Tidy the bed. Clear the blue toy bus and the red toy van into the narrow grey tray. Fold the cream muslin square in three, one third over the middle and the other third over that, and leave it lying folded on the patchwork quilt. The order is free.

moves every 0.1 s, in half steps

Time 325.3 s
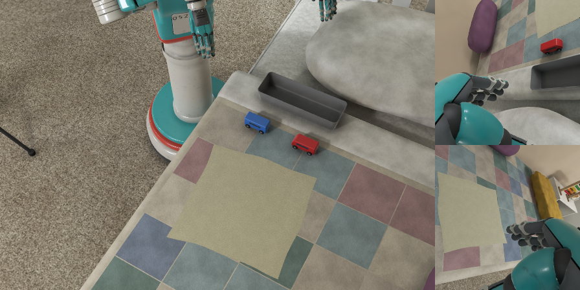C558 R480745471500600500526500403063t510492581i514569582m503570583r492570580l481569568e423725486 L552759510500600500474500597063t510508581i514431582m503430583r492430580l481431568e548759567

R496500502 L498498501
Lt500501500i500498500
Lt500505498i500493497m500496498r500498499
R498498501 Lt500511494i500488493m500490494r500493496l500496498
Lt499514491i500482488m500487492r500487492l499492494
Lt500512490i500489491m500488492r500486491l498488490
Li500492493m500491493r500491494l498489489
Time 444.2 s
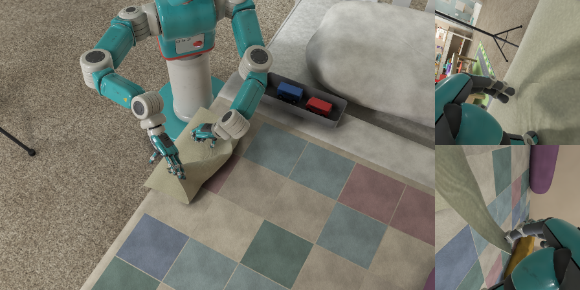C558 R450791410470580448586500449063t510492581i514547582m502592575r489588571l477578561e407768474 L473824450483598490586510450040t509494582i516444583m504444583r493474543l486474539e510789491

R489486485 Lt495510499
R489484485 Lt496508499
R489482485
R489482485 Lt497507499
R489482485 Lt498507499
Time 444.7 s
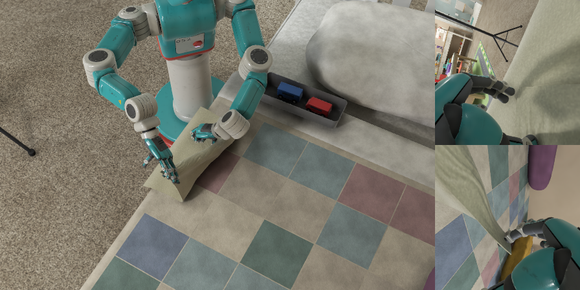C558 R447787406470580448586500449063t510492581i514547582m502592575r489588571l477578561e409767473 L473824450483598490586510450041t508495582i516444583m504444583r493474543l486474539e510789491

R491486489 Lt499506499
R494490492
Lt500504500
Ri499499500 Lt501503500
Lt503502500
Lt503501500
Lt504500500
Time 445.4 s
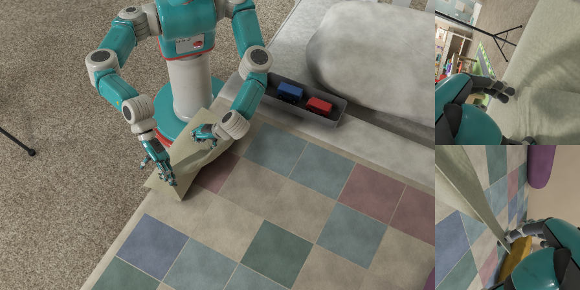C558 R446786404470580448586500450063t510492581i514547583m502592575r489588571l477578561e411767473 L473824450483598490586510450041t507495580i516444583m504444583r493474543l486474539e510789491

Lt505499501
hold
R499496503 Lt506498501
R498494501
R497492497 Lt507498500
R493492494
R492490492 Lt508498500
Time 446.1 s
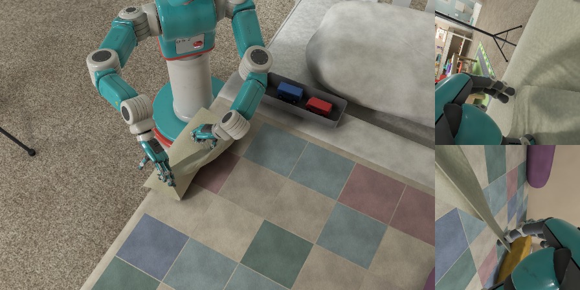C558 R445785403470580448586500449063t510492581i515548583m502592575r489588571l477578561e412766473 L473824450483598490586510450039t506493581i516444583m504444583r493474543l486474539e510789491

R492488492 Lt510499501
R492486492
R492486492 Lt512500501
R492486492 Lt513500501
R493488494
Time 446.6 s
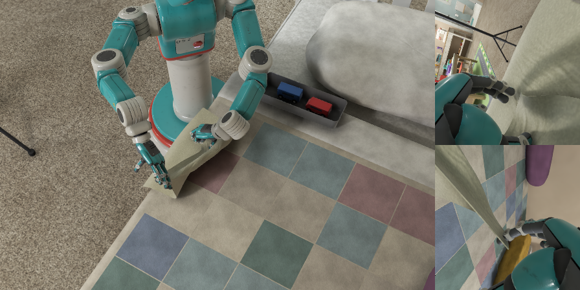C558 R444782400470580449586500450063t510492581i517549583m502592575r489588571l477578561e416766472 L473824450482598489586510450037t506491581i516444583m504444583r493474543l486474539e510789491

R494490496 Lt514501501
Lt515502501
hold
Lt516503500
Lt517503500
Lt517504500
Lt518504500
hold
L503508507t518504500
R496496502497502499500 Lt519504500
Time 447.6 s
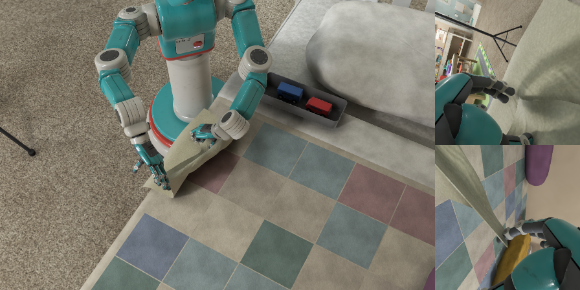C558 R443781399470580448587501450063t510492581i517550583m502592575r489588571l477578561e418765472 L472824450482598489586510449038t506492581i516444583m504444583r493474543l486474539e509789491

R496494500495502498500 L503508507
R495492498494502496500 L503508507
R492490497493502494500 Lt520504500
R491490495491502495500
R491490495490502493500 Lt521505499
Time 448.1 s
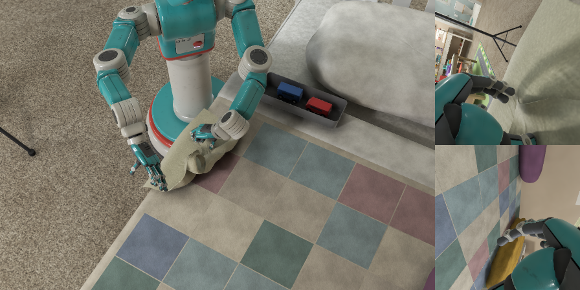C558 R441780397472578444586495450063t510492581i514548583m502592575r489588571l477578561e417766472 L472824450483598489586510449039t508493582i516444583m504444583r493474543l486474539e509789491

R495492498493502494500
R497492499493500494500
R497492497491500495500 L503508507
R495494498492500497500
R496494500494500496500 L503508507t517503500
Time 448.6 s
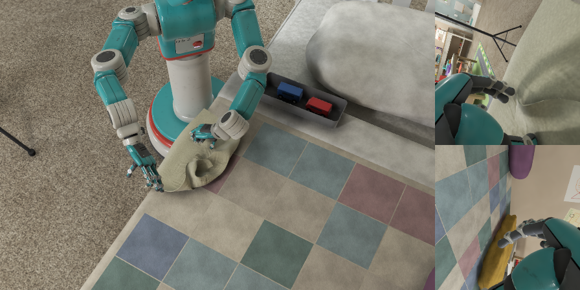C558 R440778395475576439586488450063t510492581i514547583m502592575r489588571l477578561e416766472 L472824450483598489586510449040t509494581i516444583m504444583r493474543l486474539e509789491

R498496501496500495500
R499496503
R500498504498500501500
Lt516502500
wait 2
Lt515503499
Rt500501501i500503501m500496502r501497503l501499501
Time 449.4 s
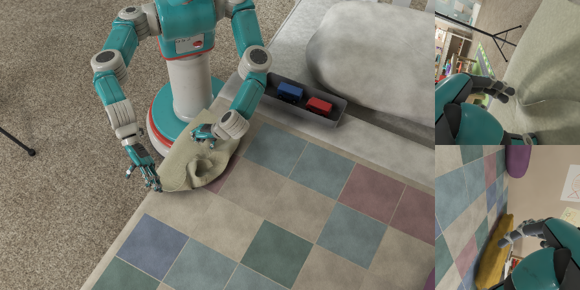C558 R440778394476575438586486450063t510492581i514547583m502592575r489588571l477578561e415767472 L472824450483598489586509449040t509494582i516444583m504444583r493474543l486474539e509789491

R501508513503500503500t500514501i500509500m500465507r502470509l505484510 L503500507
R499524522508500508500l505482511 L503488507t514503500
R494538536513500514500 L501470508
R491550543515500519500t500500499m500494500r501494500l501493503 L500456509t502500500
R491556548516500521500t500498500m500497500r500497500l500496501 L498452514t491498501
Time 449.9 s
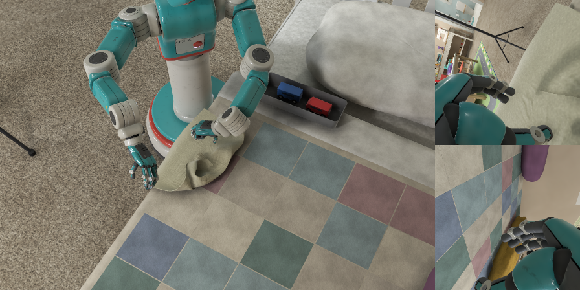C558 R439785400469577445586498449041t510506582i514556583m502558582r492558580l482560572e409768473 L473819450482598490586510450043t522497582i516444583m504444583r493474543l486474539e511787491

R492560550514500518500t500501500e472510506 L497460523t489498501e519484503
R491564552512500512500t500505500i500496500m500498500 L491474543t491498500e537494510
R490568555t501520497i500489499m500494499r500499500 L484492566e553504520
R489572558t500507500i500497500m500497500 L479502581
R489572558t500495500i500505500m500501500 L480506588
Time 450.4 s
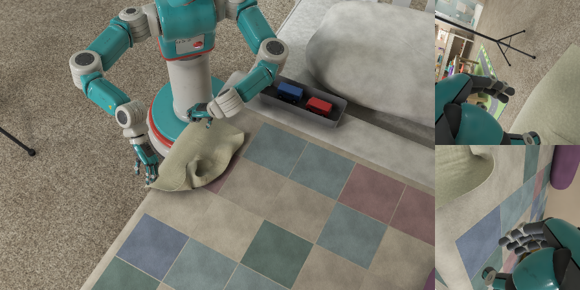C558 R436803413462578451586510450024t510517581i514548582m502553582r492556580l482557572e397773477 L470814462483598490586510450040t510494582i516444583m504444583r493474543l486474539e522786495

R490564551 L481506581
R494552540500500500500 L485504564
R496532526i500501500 L490502542
R499512513
hold
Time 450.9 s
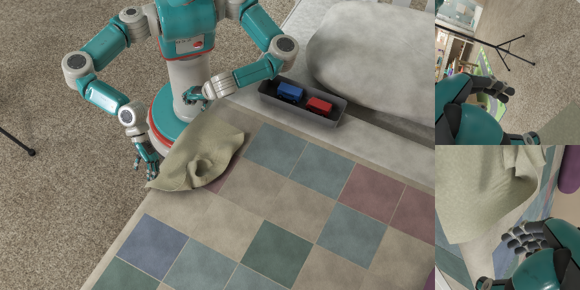C558 R434814421462578451586510450039t510506582i514556583m502556582r492556580l482557572e391778481 L466815476482598490586510450040t510494582i516444583m504444583r493474543l486474539e529787499

L501500502
R501498502
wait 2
R500498500
R502498499
hold
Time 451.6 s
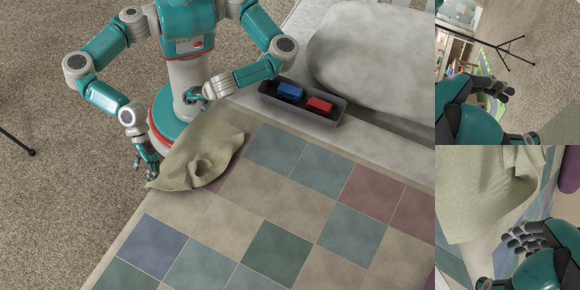C558 R434814421462578451586510450040t510506582i514556583m502556582r492556580l482557572e391778481 L466815476482598490586511450040t510494582i516444583m504444583r493474543l486474539e528787499

hold
L503504501
L509526500
L517548499
L515548500
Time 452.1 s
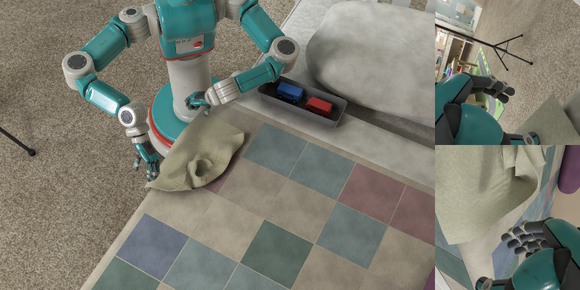C558 R434814421462578451586510450040t510506582i514556583m502556582r492556580l482557572e391778481 L469822475482598490586511450040t510494582i516444583m504444583r493474543l486474539e529790500

L507532501
L501516502
hold
hold
hold
L494504505
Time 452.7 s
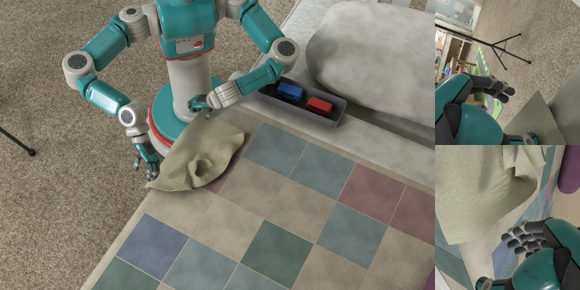C558 R434814421462578451586510450040t510506582i514556583m502556582r492556580l482557572e391778480 L469824475483598490586510450040t510494582i516444583m504444583r493474543l486474539e529792501

L487502510
L483502512
L483500510
L488500508t501493501
Lt501492501
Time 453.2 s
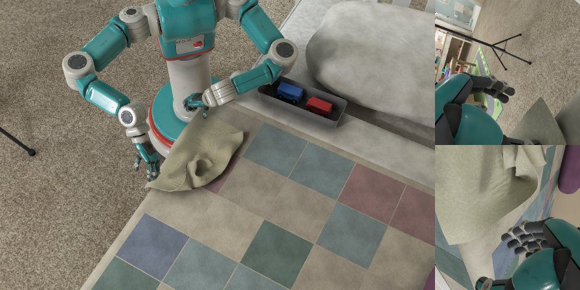C558 R434814421462578451586510450040t510506582i514556583m502556582r492556580l482557572e391778481 L466824477483598490586510450046t509500582i516444583m504444583r493474543l486474539e528793500

Lt502491501
Lt502489500
Lt502489500
R500502504498500495500 L497502503499500498500
R498506505492500486500 L497502503497500493500t503491500
R498512505486500478500 L497502503492500488500t503491500
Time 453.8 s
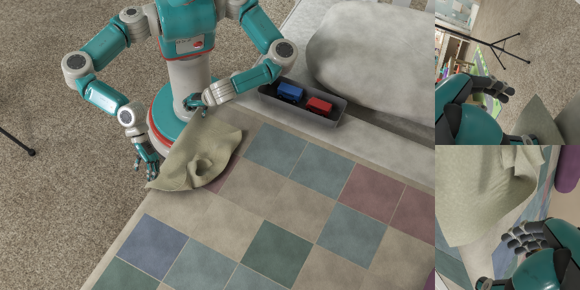C558 R434815421465579449586505450040t510506582i514556583m502556582r492556580l482558572e390779482 L466824477485598488586507450040t509494582i516444583m504444583r493474543l486474539e528792500

R497518508483500472500 L497504503491500484500
R498522510482500469500 L499504503489500481500
R497522508480500465500 L497502503488500479500
R497520508480500465500 L498502501488500479500t502497500
R497520508481500467500 L498502501489500481500
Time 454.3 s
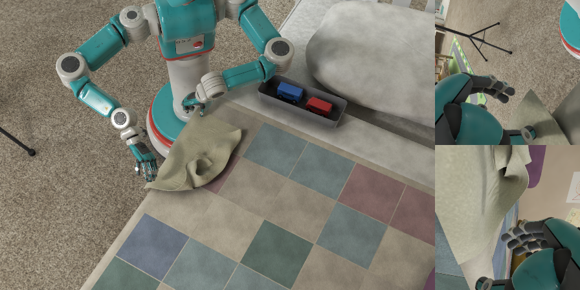C558 R434821422487576436583472451040t510506582i514556583m502556582r492556580l482558572e384786488 L466825477502598479586487450034t511488582i516444583m504444583r493474543l486474539e525788497

R499522507481500467500 L499502503489500481500t501501500
R499522507480500465500 L499502503488500479500t500502500
R498522510480500465500 L499502503488500479500t499505500
R498522510480500465500 L499502503487500480500t498505500
R501520506481498467500 L503502501487500480500
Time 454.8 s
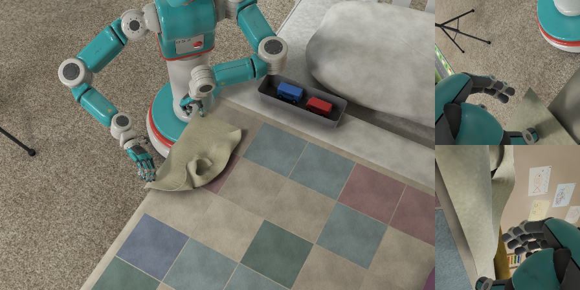C558 R434826423510563423569440459040t510506582i514556583m502556582r492556580l482558572e382799495 L466826476520593468582467453038t511492582i516444583m504444583r493474543l486474539e521784494

R502520504482500469500e525578532 L502502499488500479500
R503518501483502472500e532566523 L505502498488500477500
R515510495485502476500 L513500494483500472500
R523504492487500480500 L516500493482500471500
R525500491490498483500 L516500493487500475500
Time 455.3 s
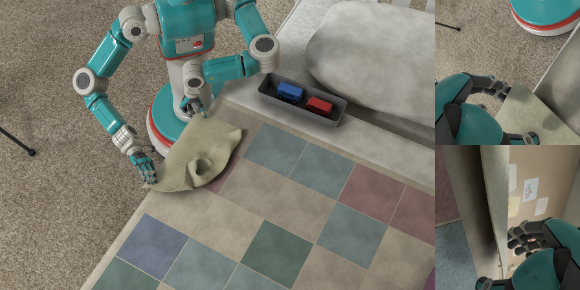C558 R436830422522548415552421469040t510506582i513556582m502556582r492556580l482558572e389813499 L468826474540581457571443459040t510494582i516444583m504444583r493474543l486474539e516779492

R517498494492498488500 L513500494490500483500e489486496
hold
R503496503
hold
hold
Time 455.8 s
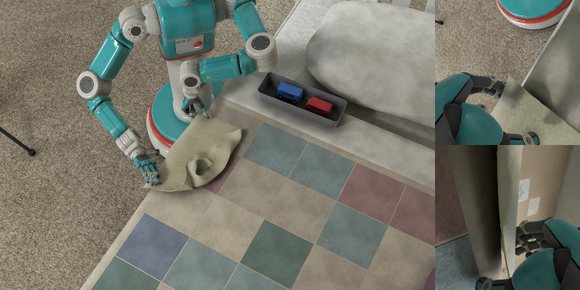C558 R439830421526544414548417472040t510506582i514556583m502556582r492556580l482558572e391814497 L470826473546576453567436462040t510494582i516444583m504444583r493474543l486474539e515777492

hold
hold
hold
R502496504
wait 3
R499492503503502507500t500505500i500495500m500495500r500495500l500495500 L500496504t500495500i500504500m500505500
R499488503508502514500 L500494504
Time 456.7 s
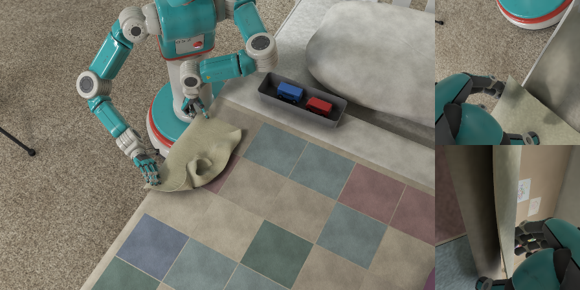C558 R438829421524545414550418471038t510507582i514555583m502555582r492555580l482556572e391815498 L470826473546576453567436462038t510493582i516445583m504445583r493474543l486474539e515777492

R500486504509500516500t500505500i500495500m500495500r500495500l500495500 L497492503i500505500m500505500
R502486504509498516500t500504500i500495500m500495500r500495500l500495500 L497492503t500496500i500505500m500505500
R502484504507498516500t500504500i500495500m500496500r500495500l500495500 L497494503t500496500i500506500m500505500
R502484504508500518500t500504500i500495500m500496500r500495500l500495500 L498494505t500496500i500506500m500505500
R500486504510500517500t500504500i500496500m500496500r500495500l500495500 L498492505t500495500i500506500m500505500
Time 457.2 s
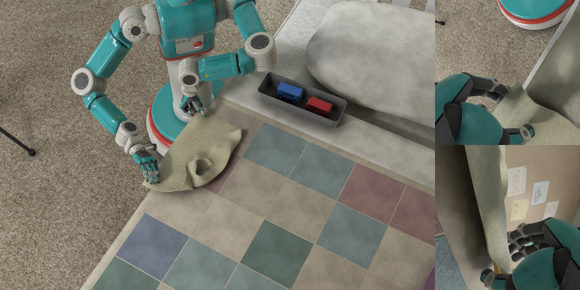C558 R438826421517555419561429465023t510514582i514547583m502547582r492547580l482548572e387809496 L469825474546576453567436462023t510486582i516453583m504453583r493474543l486474539e514776492

R497488503509500516500t500504500i500496500m500496500r500495500l500495500 L497492503t500495500i500506500m500505500
R497490503507502510500t500504500i500495500m500496500r500495500l500495500 L499494503t500495500i500506500m500505500
R497490503t500504500i500495500m500496500r500495500l500495500 L499494503t500495500i500507500m500505500
R497488503t500504500i500495500m500496500r500495500l500495500 L497492503t500495500m500505500
R499488503t500504500i500495500m500496500r500495500l500494500 L497492503t500495500i500502499m500505500
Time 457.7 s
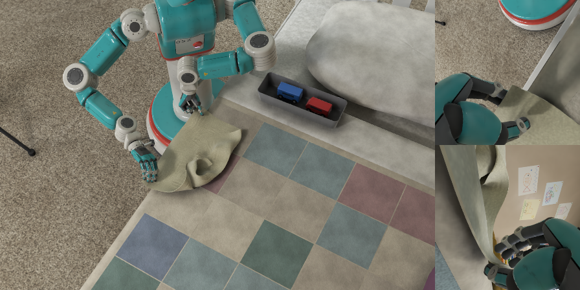C558 R437824422512561421566436461011t510520582i514540583m502541582r492539580l481540572e384802493 L468823474546576453567436462007t510479582i516462584m504461583r493474543l486474539e513776491

R499488503t500505500i500495500m500496500r500495500l500494500 L498494505t500494500m500505500
R497490503t500505500i500495500m500495500r500495500l501494500 L498494505t500494500m500505500
R500492504t500505500i500495499m500495500r500495500l501494500 Lt500494500m500505500
Rt500505500i500494499m500495500r500494500 Lt500493499m500506499
Rt500506500i500494498m500495500 Lm500507499
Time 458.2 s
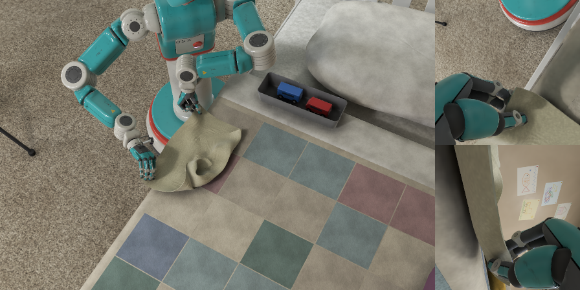C558 R437822422512561421566436461000t510524583i514534583m502535583r491531581l482531573e384800493 L468822475546576453567436462001t510474583i516461583m504466584r493474543l486474539e513775491

Rt500508499m500495500 Lm500505498
Rt500509498m501494499 Lt502476490i498509497m499511493
Rt501514495i499494498m501496498 Lt505461475i497517492m497518486r500500498l501500499
Rt504533483i497483491m502490494 Lt509456461i496521488m496523480l501500498
Rt507544467i496475484m502486491
